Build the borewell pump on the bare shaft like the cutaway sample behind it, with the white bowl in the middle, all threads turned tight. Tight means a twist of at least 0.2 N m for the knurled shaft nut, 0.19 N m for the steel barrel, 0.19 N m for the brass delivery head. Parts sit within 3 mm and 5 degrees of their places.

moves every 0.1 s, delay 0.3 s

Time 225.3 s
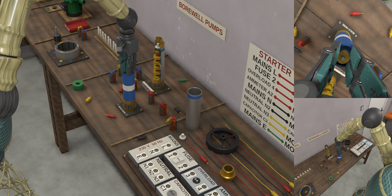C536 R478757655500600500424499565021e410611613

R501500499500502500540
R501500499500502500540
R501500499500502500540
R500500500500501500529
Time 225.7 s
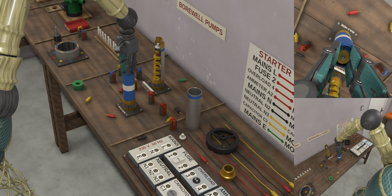C536 R478757655500600500430500572021e408611615

hold
hold
R500498500
R499489501
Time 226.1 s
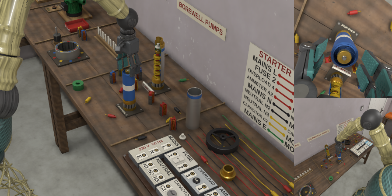C536 R479757655500600500431500573066e408612615

R496480502500499500500
R490480505500495500500
R486485509500490500500
R482492512500487500500
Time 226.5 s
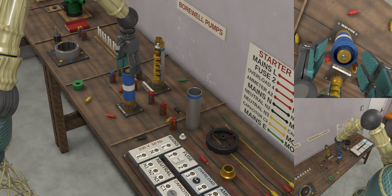C536 R479756655500600500431500573066e407611614

R478496515500485500500e492495495
R475498516500484500500e493496495
R475499516500483500500e495497496
R476501515500482500500
